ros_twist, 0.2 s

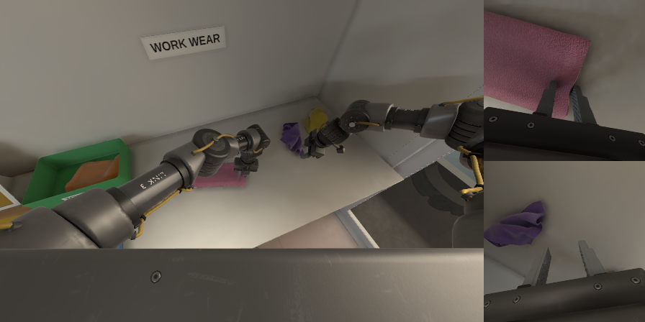R 581 -293 145, 29 17 -94, -95 20 -26, 47. L 529 -4 16, 0 17 -99, 4 -98 -17, 26. Base. Head 0 56. Camera 120 -1 747, 56 0 -83, 0 -100 0

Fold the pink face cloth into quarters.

right_twist: {linear: {x: 0.000, y: 0.000, z: 0.000}, angular: {x: 0.00, y: 0.00, z: 0.00}}
right_gripper: {position: 0.047}
left_twist: {linear: {x: 0.000, y: 0.000, z: 0.000}, angular: {x: 0.00, y: 0.00, z: 0.00}}
left_gripper: {position: 0.026}
cmd_vel: {linear: {x: 0.000, y: 0.000}, angular: {z: 0.00}}
head: {pan: 0.00, tilt: 0.00}
